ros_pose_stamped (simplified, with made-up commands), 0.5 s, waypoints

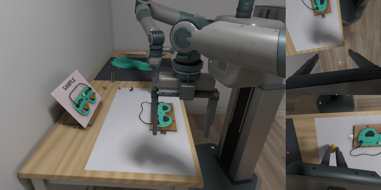R 409 -137 68, 0 0 -100, 39 92 0, 20. L 457 424 183, 0 0 -100, -97 24 0, 128. Base. Camera 621 823 516, -13 -88 -47, -99 15 0
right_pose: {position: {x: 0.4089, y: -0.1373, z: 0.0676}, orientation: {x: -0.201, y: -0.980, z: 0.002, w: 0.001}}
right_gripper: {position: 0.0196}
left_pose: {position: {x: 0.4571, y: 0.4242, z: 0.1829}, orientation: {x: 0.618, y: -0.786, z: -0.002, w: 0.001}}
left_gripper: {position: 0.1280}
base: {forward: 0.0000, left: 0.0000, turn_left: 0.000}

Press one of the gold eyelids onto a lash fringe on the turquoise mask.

right_pose: {position: {x: 0.4058, y: -0.0295, z: 0.0681}, orientation: {x: 0.322, y: -0.947, z: -0.003, w: 0.001}}
right_gripper: {position: 0.0000}
left_pose: {position: {x: 0.4571, y: 0.4241, z: 0.1828}, orientation: {x: 0.618, y: -0.786, z: -0.002, w: 0.001}}
